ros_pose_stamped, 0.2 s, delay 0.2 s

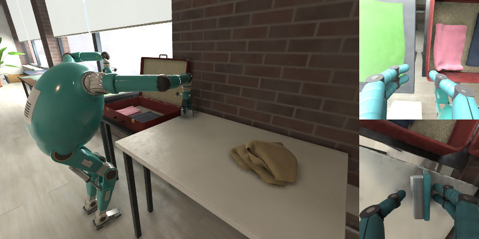R 603 -392 127, -1 0 -100, 93 38 -1, 53, tips 0 -35 146, 12 35 147, -12 35 147. L 394 324 255, 0 0 -100, 0 -100 0, 39, tips 0 28 146, 12 -27 147, -12 -27 147. Base. Camera -308 -1182 552, 67 63 -38, 69 -73 0
right_pose: {position: {x: 0.6029, y: -0.3924, z: 0.1268}, orientation: {x: -0.557, y: -0.831, z: 0.003, w: 0.002}}
right_gripper: {position: 0.0531}
right_thumb: {thumb_x: 0.0000, thumb_y: -0.0353, thumb_z: 0.1458}
right_index: {index_x: 0.0115, index_y: 0.0349, index_z: 0.1468}
right_middle: {middle_x: -0.0115, middle_y: 0.0349, middle_z: 0.1467}
left_pose: {position: {x: 0.3940, y: 0.3238, z: 0.2550}, orientation: {x: -1.000, y: 0.001, z: -0.002, w: 0.001}}
left_gripper: {position: 0.0387}
left_thumb: {thumb_x: 0.0000, thumb_y: 0.0284, thumb_z: 0.1455}
left_index: {index_x: 0.0115, index_y: -0.0274, index_z: 0.1467}
left_middle: {middle_x: -0.0115, middle_y: -0.0274, middle_z: 0.1467}
base: {forward: 0.0000, left: 0.0000, turn_left: 0.000}

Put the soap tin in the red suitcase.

right_gripper: {position: 0.0377}
right_thumb: {thumb_x: 0.0000, thumb_y: -0.0262, thumb_z: 0.1459}
right_index: {index_x: 0.0115, index_y: 0.0272, index_z: 0.1469}
right_middle: {middle_x: -0.0115, middle_y: 0.0271, middle_z: 0.1468}
left_thumb: {thumb_x: 0.0000, thumb_y: 0.0289, thumb_z: 0.1454}
left_index: {index_x: 0.0115, index_y: -0.0275, index_z: 0.1467}
left_middle: {middle_x: -0.0115, middle_y: -0.0279, middle_z: 0.1465}
base: {forward: 0.0000, left: 0.0001, turn_left: 0.000}
